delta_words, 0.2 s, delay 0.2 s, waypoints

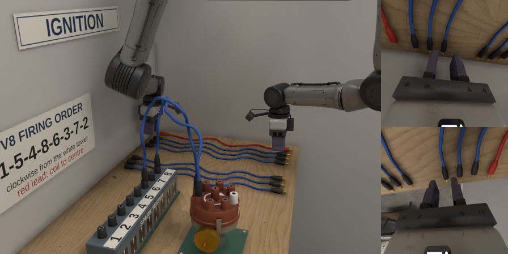R 297 486 1111, 8 100 -3, 31 0 95, 28. L -149 486 1257, -8 100 3, -32 0 -95, 28. Base. Camera 560, 0 35 94, 100 0 0

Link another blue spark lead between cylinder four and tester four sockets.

R down 5 L down 5 B500500500
